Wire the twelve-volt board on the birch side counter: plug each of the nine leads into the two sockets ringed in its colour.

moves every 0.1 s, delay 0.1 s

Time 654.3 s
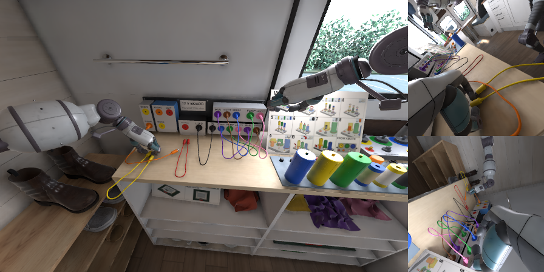C535 R571550361506577564400500509014t524534633i526582636m509554593e667527245 L436616373504599516402501518006t524460633i526423634m508446593e350546280 E500535

Lt501497501i500503502
hold
Lt500497501i500503502
Lt501501500i500499501
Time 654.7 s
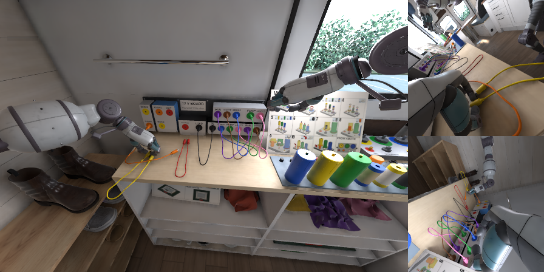C535 R571550361506577564400500509014t524534633i526582636m509554593e667527245 L436616373504599516402501518002t524458633i527426634m508446593e350546280 E500535

Lt501499499i500501500m500500498
Lt501497498i500503499m500501496
hold
Lt501496499m500500496
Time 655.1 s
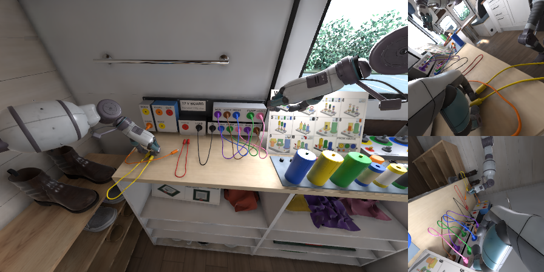C535 R571550361506577564400500509014t524534633i526582636m509554593e667527245 L436616373504599516402501518001t524457632i527426633m509446590e350546280 E500535

Lm500500496
Lm500500496
Lt500497499i500504500m500500496
Lm500500496
